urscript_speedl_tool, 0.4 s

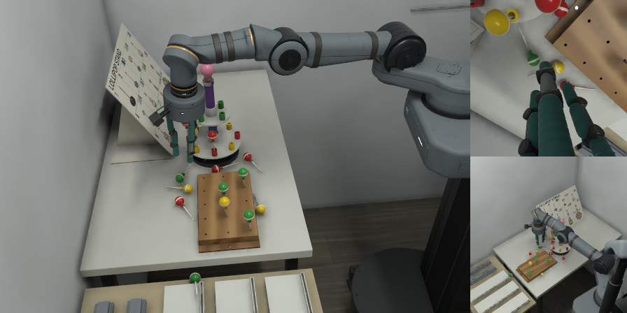R -165 781 987, -9 99 7, 100 9 -2, 36. Base. Camera 906, -3 63 78, 100 4 0

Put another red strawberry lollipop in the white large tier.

speedl(in_tool([-0.073, -0.006, 0.050, 0.00, -0.07, 0.70]), a=5)
rq_move(183)
set_base([0.000, 0.000, 0.000])
